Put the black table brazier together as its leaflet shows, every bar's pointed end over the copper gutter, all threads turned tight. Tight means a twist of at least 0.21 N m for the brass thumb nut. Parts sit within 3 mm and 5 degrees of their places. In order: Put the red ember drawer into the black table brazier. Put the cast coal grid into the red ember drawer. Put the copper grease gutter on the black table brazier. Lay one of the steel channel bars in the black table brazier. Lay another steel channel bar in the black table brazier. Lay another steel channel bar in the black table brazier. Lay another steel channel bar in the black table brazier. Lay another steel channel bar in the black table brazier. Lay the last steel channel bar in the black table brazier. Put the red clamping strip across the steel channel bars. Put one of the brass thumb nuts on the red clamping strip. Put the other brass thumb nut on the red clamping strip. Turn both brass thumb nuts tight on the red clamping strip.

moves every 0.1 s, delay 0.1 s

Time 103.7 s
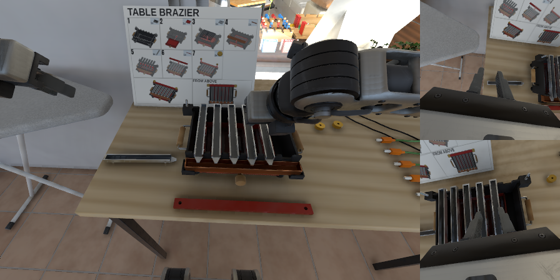C549 R524567324497582557600500505036e598530287 L423548326511582556598501480028e367521247 E501549

R466493499499482500500 L500501500500508499500
R464496498498481500500 L500500500500505500500
R464498498498482500500e483495511
R464500498499482500500
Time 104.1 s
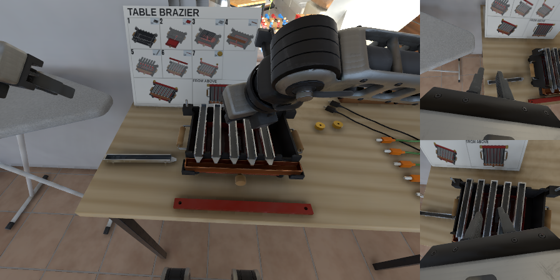C549 R509564323482583552595500532036e591528292 L423549326517582555595500470028e367522244 E501549

R464502497499482499500
R465503497499482499500
R465503497499482500500
R465504497499481500500
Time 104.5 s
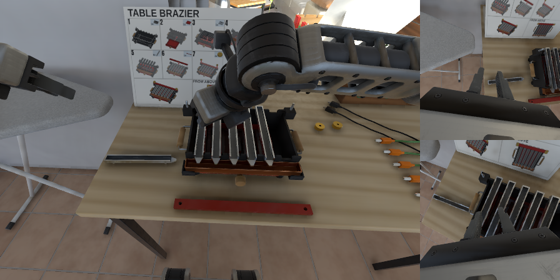C549 R494565322471585545583499556036e583528297 L423549326517582555595500470028e367522244 E501549

R466504497499481499500
R466505497499482499500
R466506497499482499500
R466508497499482499500
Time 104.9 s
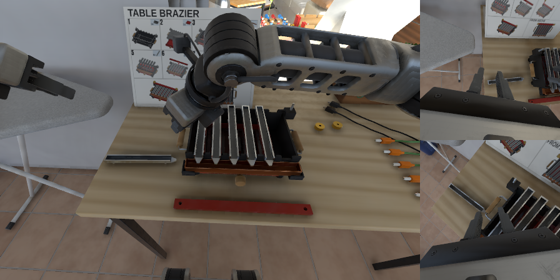C549 R479567321461586533565500576036e573529301 L423549326517582555596500470028e367522244 E501549

R467509497499482499500
R468510497499482499500
R468510497500482500500
R469513497500482500500
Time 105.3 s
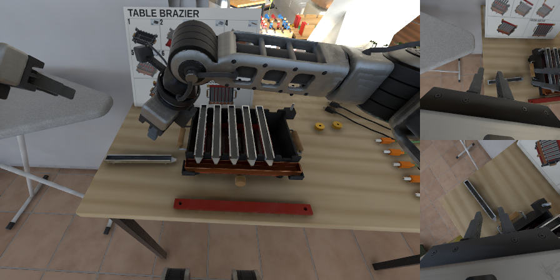C549 R465571320455587521542500591036e562532303 L423549326517582555596500470028e367522244 E501549

R471516496500482499500
R474518497500482498500
R478521497500483499500
R484520498500485499500
